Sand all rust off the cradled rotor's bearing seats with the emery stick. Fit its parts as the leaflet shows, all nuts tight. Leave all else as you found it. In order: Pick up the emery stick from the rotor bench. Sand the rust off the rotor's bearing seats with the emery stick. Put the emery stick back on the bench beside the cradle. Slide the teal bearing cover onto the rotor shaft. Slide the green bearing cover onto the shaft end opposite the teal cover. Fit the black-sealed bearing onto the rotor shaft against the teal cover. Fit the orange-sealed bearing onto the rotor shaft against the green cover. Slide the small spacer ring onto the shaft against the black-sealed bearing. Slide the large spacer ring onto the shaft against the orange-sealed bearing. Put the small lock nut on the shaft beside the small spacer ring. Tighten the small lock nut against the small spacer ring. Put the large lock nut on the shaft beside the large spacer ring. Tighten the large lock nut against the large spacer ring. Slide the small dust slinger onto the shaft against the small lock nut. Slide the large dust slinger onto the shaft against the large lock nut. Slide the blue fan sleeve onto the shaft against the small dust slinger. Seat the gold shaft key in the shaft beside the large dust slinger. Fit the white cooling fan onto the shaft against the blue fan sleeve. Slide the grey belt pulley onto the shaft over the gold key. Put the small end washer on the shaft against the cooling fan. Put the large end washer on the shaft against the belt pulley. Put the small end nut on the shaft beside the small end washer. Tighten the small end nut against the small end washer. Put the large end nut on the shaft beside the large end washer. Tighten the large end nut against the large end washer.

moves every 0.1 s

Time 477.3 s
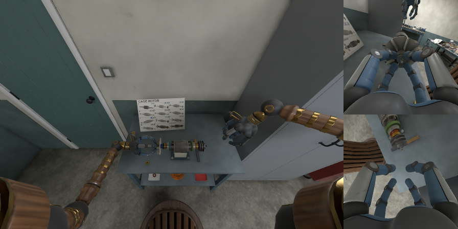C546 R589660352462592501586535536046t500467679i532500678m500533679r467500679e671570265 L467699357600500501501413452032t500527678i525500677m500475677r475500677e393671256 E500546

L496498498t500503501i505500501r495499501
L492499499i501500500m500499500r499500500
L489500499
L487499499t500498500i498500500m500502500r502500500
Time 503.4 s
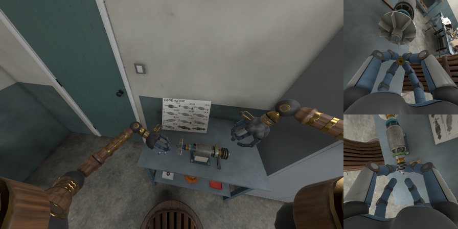C546 R599656347457591500585540535041t500469679i530500679m500530679r469500679e672575253 L493698351580551470547414478020t500520678i521501678m500480678r481500677e381656284 E500546

L504499506490491486500
L504501506490492487500
L504502506490492487500
L505503507490492487500
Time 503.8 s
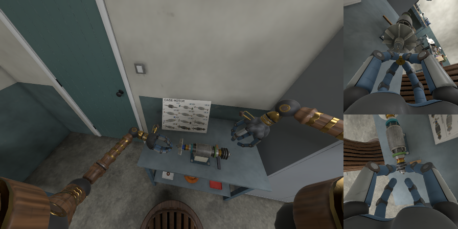C546 R599656347457591500585540535041t500469679i530500679m500530679r469500679e672575254 L496698355593526476527404500020t500520678i521501678m500480678r481500677e388664278 E500546

L506503507490492487500
L507503506490493487500
L508503505490494487500
L507502504493496490500
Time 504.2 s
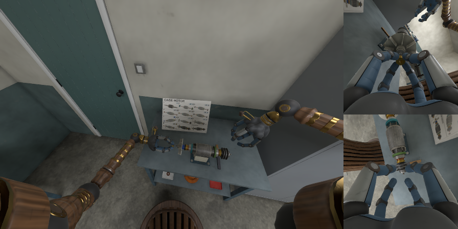C546 R599656347458591500585540535041t500469679i530500679m500530679r469500679e672575254 L499699358598504483507402516020t500520678i521501678m500480678r481500677e398670274 E500546

L506501501496498494500
L503500500i479500488r517501490
L501500499
hold
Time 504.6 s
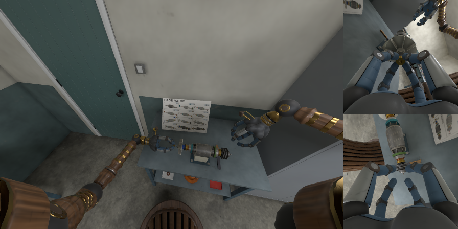C546 R599656347457591500585540535041t500469679i530500679m500530679r469500679e672575254 L501699359599500483504402518020t500520678i520500678m500480678r481500677e401671274 E500546

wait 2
L500499498
L501498498
L503499498
L504499498
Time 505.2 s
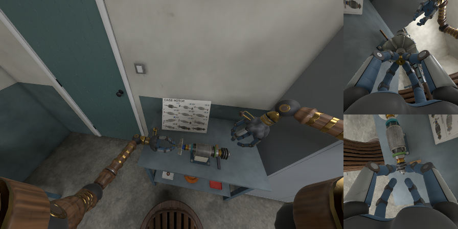C546 R599656347457591500585540535041t500469679i530500679m500530679r469500679e672575254 L501699359599501484504402518020t500520678i520500678m500480678r481500677e401671274 E500546

L504499498
L504499498
L506499497t500487492i483501490m502517490r513501493
L508500497t500486492i480501489m502519489r515501492
